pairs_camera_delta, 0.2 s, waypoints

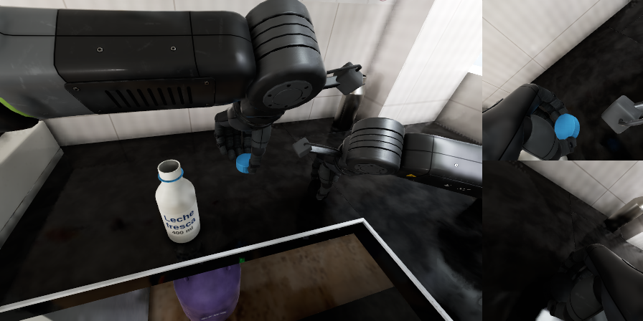R 194 65 517, -3 78 63, 13 -62 77, 41, tips 16 18 124, 21 74 126, 3 75 126, -12 67 122, -27 69 109. L 13 -3 388, -3 78 62, 28 61 -75, 34, tips 15 -23 124, 21 -71 125, 4 -72 125, -12 -65 122, -28 -67 109. Camera 407, 3 -78 -62

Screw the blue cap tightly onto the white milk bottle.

R: position x=-48 y=+19 z=-26 rotation rx=-0.6 ry=+0.0 rz=+0.0 grip=-15 thumb thumb_x=+2 thumb_y=+30 thumb_z=-9 index index_x=-1 index_y=-20 index_z=-5 middle middle_x=+1 middle_y=-12 middle_z=-3 ring ring_x=+0 ring_y=+0 ring_z=+0 little little_x=+0 little_y=+0 little_z=+0 | L: position x=-35 y=-29 z=-37 rotation rx=+0.0 ry=-0.5 rz=-0.3 grip=-14 thumb thumb_x=+3 thumb_y=-29 thumb_z=-9 index index_x=+0 index_y=+17 index_z=-4 middle middle_x=+1 middle_y=+11 middle_z=-3 little little_x=+0 little_y=+0 little_z=+0
